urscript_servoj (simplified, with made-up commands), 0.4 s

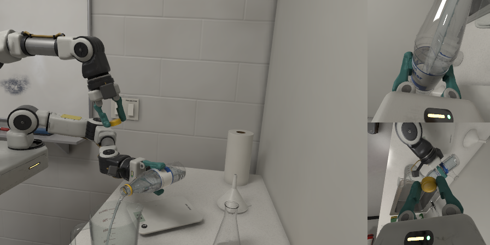R joints -67 26 -73 82 -149 -71 -138, 520 -63 1252, 33 9 -94, 68 67 30, 30. L joints 28 98 86 92 -13 -40 7, 656 -76 1098, 91 -41 0, -1 -1 -100, 59. Torso joints 717. Camera 788 -735 1402, -11 97 -21, 99 12 6
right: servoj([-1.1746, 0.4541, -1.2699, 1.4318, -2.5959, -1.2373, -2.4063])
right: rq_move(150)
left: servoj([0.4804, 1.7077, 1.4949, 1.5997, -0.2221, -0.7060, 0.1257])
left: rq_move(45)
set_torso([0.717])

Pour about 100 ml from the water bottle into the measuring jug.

right: servoj([-1.1762, 0.4532, -1.2708, 1.4330, -2.5967, -1.2367, -2.4060])
right: rq_move(177)
left: servoj([0.4808, 1.6874, 1.4897, 1.6068, -0.2111, -0.7126, 0.1086])
left: rq_move(60)
